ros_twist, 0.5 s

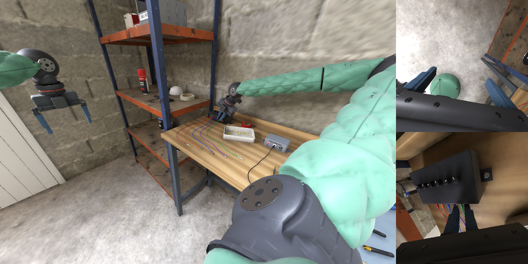R 504 -780 43, 42 -4 -91, -90 8 -42, 13. L 792 -119 159, 0 0 -100, 0 -100 0, 110. Camera 115 -76 392, 55 -67 -50, -77 -63 0

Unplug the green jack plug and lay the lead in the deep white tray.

right_twist: {linear: {x: 0.014, y: -0.001, z: -0.028}, angular: {x: 0.01, y: 0.01, z: 0.00}}
right_gripper: {position: 0.000}
left_twist: {linear: {x: 0.000, y: -0.001, z: 0.000}, angular: {x: 0.00, y: 0.00, z: 0.00}}
left_gripper: {position: 0.110}
